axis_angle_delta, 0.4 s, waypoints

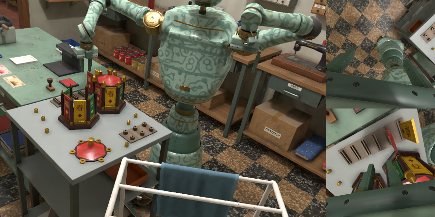R 273 -514 174, 0 -1 -100, -77 64 0, 27. L 353 239 409, 0 0 -100, 0 -100 0, 110. Base. Camera 1612 238 852, -85 -20 -50, -30 95 13

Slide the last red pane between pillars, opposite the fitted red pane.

right position: -5.4 -0.4 -2.0; rotation: 0.03 0.01 1.00 12.2
left position: 0.0 0.0 0.0
base: 0.0 0.0 0.0
